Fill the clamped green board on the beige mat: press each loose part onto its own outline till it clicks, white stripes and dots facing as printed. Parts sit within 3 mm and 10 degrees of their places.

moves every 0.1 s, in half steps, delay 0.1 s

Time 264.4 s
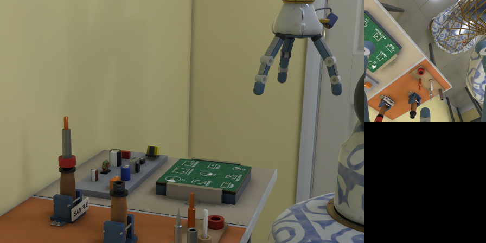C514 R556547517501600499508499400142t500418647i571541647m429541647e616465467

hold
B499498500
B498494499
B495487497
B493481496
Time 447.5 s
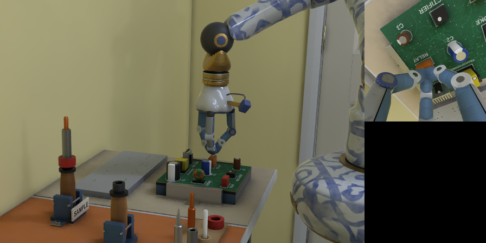C514 R523595571501600499403500476000t500495644i506502644m497504644e596497579

R500522500t500512491i480491485m517487484
R500524498t500507495i488495492m509491491
R500524498t500519486i474487477m524484477
Rt500532472i462480454m537477454
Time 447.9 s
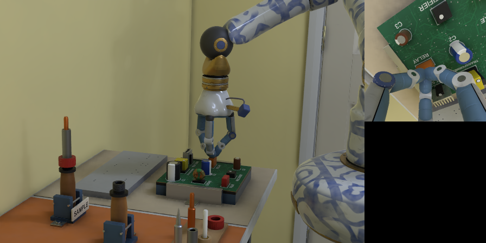C514 R523597572500600500403500476000t500493643i506502643m496503643e594498580

R500512498t500536467i459478446m540476445
R500502498t500536468i459478447m540476446
R500492498
R500482498m539475447
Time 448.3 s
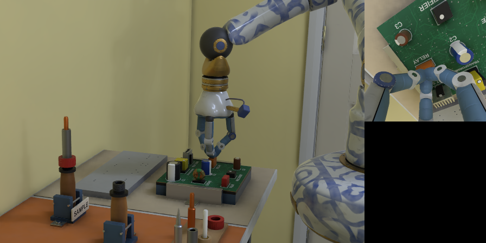C514 R523597572501600500403501476000t500495642i506502643m497504642e594498580

R492478502t500535469i458477447m539475447
R480480507
R464480511m540475446
R454482514t500536468i457477446
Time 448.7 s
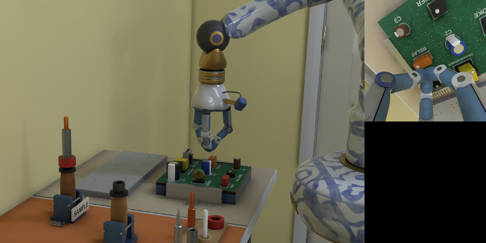C514 R519593573501600500403501476000t500495643i506502643m497504643e592497579

R448490514
R452502514t500534469i458478448m538475448
R466508509t500530475i462480457m535477457
R482510507t500525480i466483466m530479466
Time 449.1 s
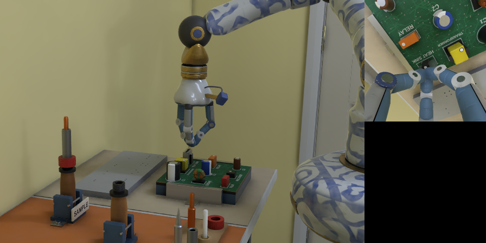C514 R509592575501600500403501476000t500495643i506502644m497504643e585500580

R492514502t500520485i471486474m525482474
R498518500t500514490i477490482m520486482
R500524500t500509494i484494489m513490489
R500526500t500503497i492498495m505495495
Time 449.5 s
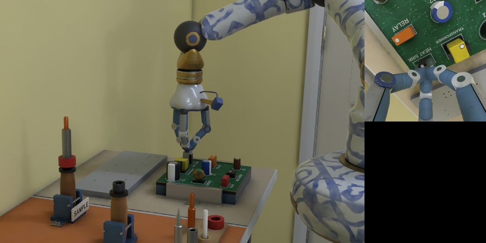C514 R508595576501600500403501476000t500494643i506502644m496503644e583501580

R500526500t500516489i477490482m520487482
Rt500530476i463481460m535478459
R500512500t500536469i459478448m539476447
R500502500i459478448m539476448
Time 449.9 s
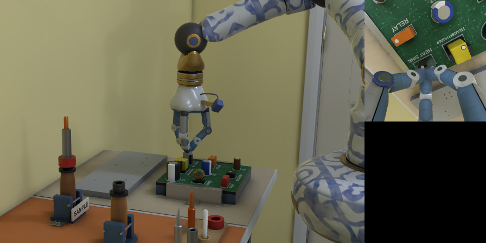C514 R509595576501600500403501476000t500494642i506502642m496503642e583502580

R498492500
R498484500i458478448m539475448e506500502
R500484500
Rt500535469i458477447
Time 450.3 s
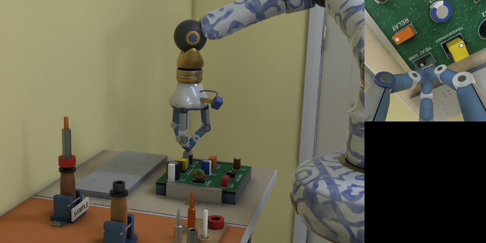C514 R508593576501600500403501476000t500495642i506502643m497504643e584502580

Rm539475447
Ri457477446m540474446
hold
R500496500t500532472i460479451m537476452
R500488500t500509491i478489480m519487480
R500476500t500475503i511509501m486506501
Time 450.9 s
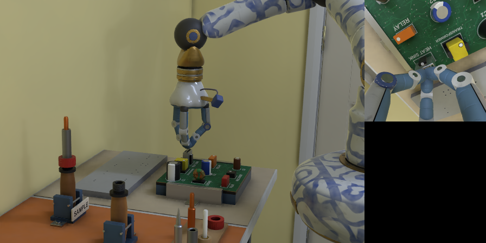C514 R508593576501600500403501476000t500495643i506502644m497504643e584501580

R502460498t500452504i540526504m456523504
R508446490t500455504i541527505m457525505
R517436475i531519502m467518502
R529430459t500491499i513507499m487507499
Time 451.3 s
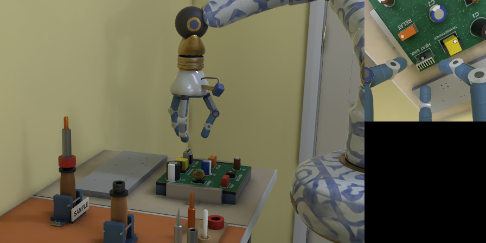C514 R509585575501600500403501476066t500455647i534520648m466520648e586497578

R540426446t500499500i504502499m496502499
R546428438i501500499
R550434432
R549446430m501500500
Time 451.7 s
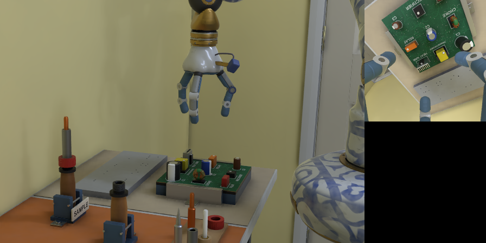C514 R518568563500600501403500476091t500447646i546527647m454527647e597483570

R548458434i499500500e545472472
R542472446t500501500i499499500e537484481
R531488463e526490487
R519498475
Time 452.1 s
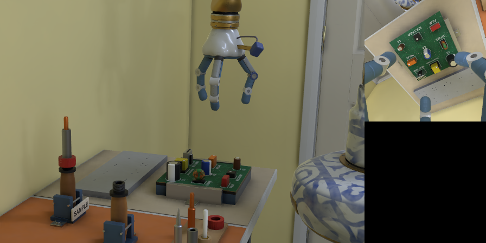C514 R528561551500600501403501476089t500447647i546526646m454527647e605478564

hold
hold
hold
hold
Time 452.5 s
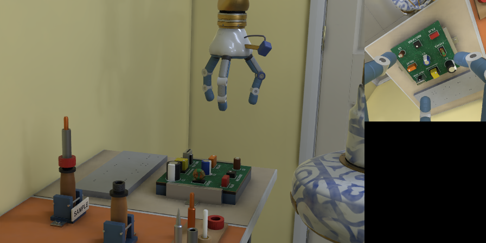C514 R529561549501600500403501476089t500448647i545526646m454527647e606478564

hold
hold
hold
hold
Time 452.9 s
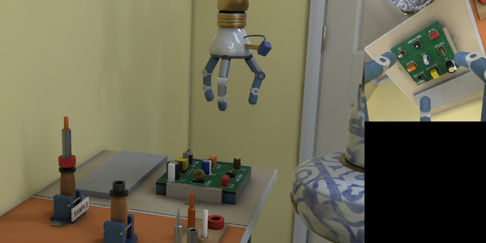C514 R529561549501600500403501476089t500448647i545526646m454527647e606478564

hold
hold
hold
hold
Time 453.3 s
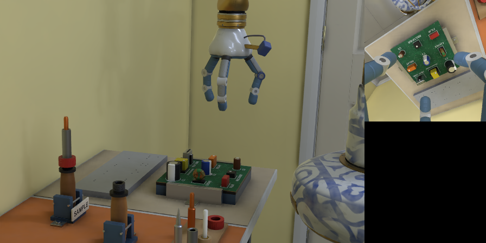C514 R529561549501600500403501476089t500448647i545526646m454527647e606478564

done
